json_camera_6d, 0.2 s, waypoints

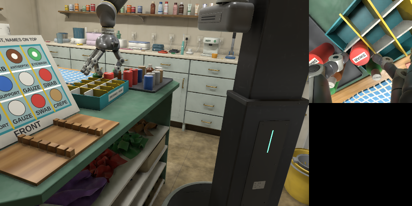R -228 -157 1068, -6 95 32, -86 12 -50, 54, tips 0 -40 175, 30 113 166, 0 38 178, -30 114 166. Base. Camera 1109, 5 -94 -33
{"arm": {"position": [-0.228, -0.157, 1.068], "rotation": [0.509, 0.304, -0.805, -0.859, 0.118, -0.498], "gripper": 0.054, "thumb": [0.000, -0.040, 0.175], "index": [0.030, 0.113, 0.166], "middle": [0.000, 0.038, 0.178], "ring": [-0.030, 0.114, 0.166]}, "base": [0.000, 0.000, 0.000]}

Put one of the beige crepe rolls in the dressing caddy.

{"arm": {"position": [-0.221, -0.184, 1.069], "rotation": [0.486, 0.307, -0.818, -0.872, 0.110, -0.477], "gripper": 0.055, "thumb": [0.000, -0.040, 0.175], "index": [0.030, 0.124, 0.157], "middle": [0.000, 0.038, 0.178], "ring": [-0.030, 0.124, 0.157]}, "base": [0.000, 0.000, 0.000]}
